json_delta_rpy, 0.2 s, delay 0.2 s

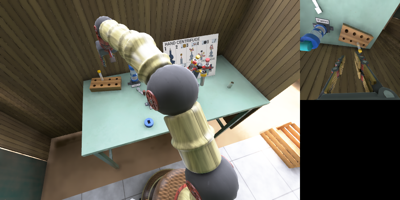R 613 601 232, 33 37 -87, -68 73 5, 34. Base. Camera 48 213 716, 57 13 -81, 22 -98 0

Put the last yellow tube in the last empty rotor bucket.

{"arm": {"position": {"x": 2.0, "y": 32.9, "z": -22.1}, "rotation": {"roll": -1.1, "pitch": -0.8, "yaw": 2.1}}}
